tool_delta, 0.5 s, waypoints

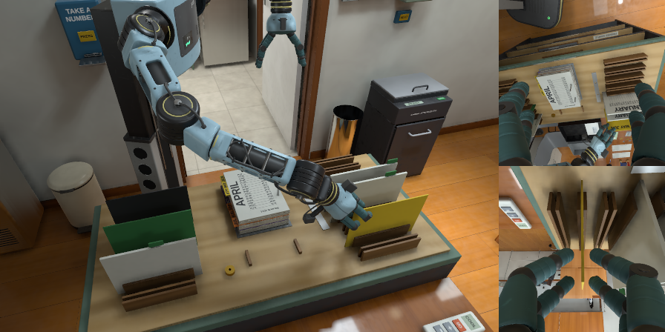R 261 619 540, 68 70 19, -26 0 96, 16, tips 19 -16 131, 19 16 131, -19 16 131, -19 -17 131. L 87 395 946, 1 97 -23, 100 0 6, 112, tips 19 66 131, 19 -66 131, -19 -66 131, -19 66 131. Base. Camera 768, -1 65 76, 100 2 0

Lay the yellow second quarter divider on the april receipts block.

R499500513501501500494t500505500i500495500m500496500r500505500 L500500500 B500500500
